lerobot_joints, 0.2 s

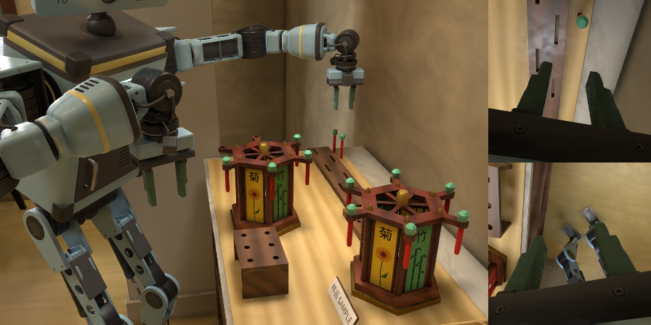R joints 109 51 -76 121 95 -102 99, 411 -218 266, 0 0 -100, -48 -88 0, 52. L joints 115 67 -93 59 -89 92 -69, 503 620 220, 0 0 -100, 87 49 -1, 38. Torso joints 454. Base. Camera 936 -855 683, -44 80 -40, 88 47 -3
{"right_j1.pos": 108.9, "right_j2.pos": 50.5, "right_j3.pos": -75.9, "right_j4.pos": 120.6, "right_j5.pos": 95.4, "right_j6.pos": -101.7, "right_j7.pos": 99.0, "right_grip.pos": 47, "left_j1.pos": 115.1, "left_j2.pos": 67.3, "left_j3.pos": -93.4, "left_j4.pos": 59.2, "left_j5.pos": -88.6, "left_j6.pos": 91.5, "left_j7.pos": -69.0, "left_grip.pos": 34, "t1.pos": 453.6, "forward.pos": 0.0, "left.pos": 0.0, "turn_left.pos": 0.0}

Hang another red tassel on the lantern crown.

{"right_j1.pos": 108.8, "right_j2.pos": 50.5, "right_j3.pos": -75.9, "right_j4.pos": 120.5, "right_j5.pos": 95.3, "right_j6.pos": -101.7, "right_j7.pos": 98.9, "right_grip.pos": 47, "left_j1.pos": 109.7, "left_j2.pos": 65.9, "left_j3.pos": -93.6, "left_j4.pos": 51.5, "left_j5.pos": -87.5, "left_j6.pos": 86.5, "left_j7.pos": -73.2, "left_grip.pos": 34, "t1.pos": 453.6, "forward.pos": 0.0, "left.pos": 0.0, "turn_left.pos": 0.0}
